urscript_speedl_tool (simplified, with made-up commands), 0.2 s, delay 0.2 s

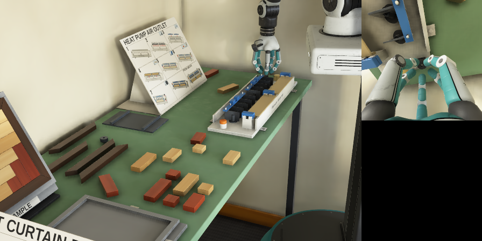R 338 635 1984, 0 100 0, 5 0 100, 29, tips 0 -23 147, 21 -8 146, 14 18 147, -12 19 147, -21 -6 146. Base. Camera 688, -1 40 92, 100 3 0

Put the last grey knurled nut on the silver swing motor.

speedl(in_tool([0.086, -0.072, -0.128, 0.01, 0.00, -0.04]), a=5)
rq_move(170)
set_thumb([0.000, -0.032, 0.000])
set_index([0.032, -0.010, 0.000])
set_middle([0.021, 0.027, 0.000])
set_ring([-0.020, 0.026, -0.001])
set_little([-0.029, -0.014, -0.001])
set_base([0.000, 0.000, 0.00])
